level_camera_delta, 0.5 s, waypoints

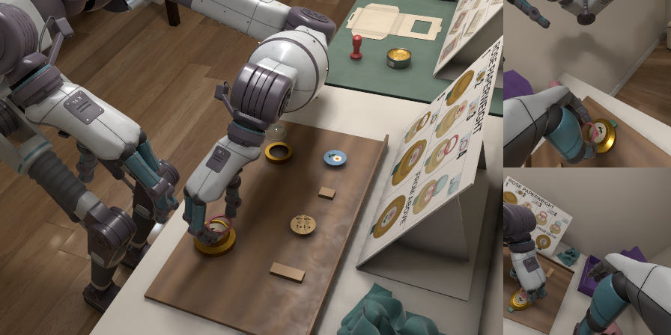R -215 547 562, 0 100 0, 88 0 -48, 119, tips 21 -14 152, 30 130 154, 6 130 155. L -113 762 689, 1 100 -1, 68 0 73, 40, tips 22 -27 153, 30 -88 154, 5 -88 154. Camera 834, -5 68 73, 100 7 0

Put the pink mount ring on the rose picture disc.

R500500500500500500500 L486508508501504501485t500491498i500505499m500504499
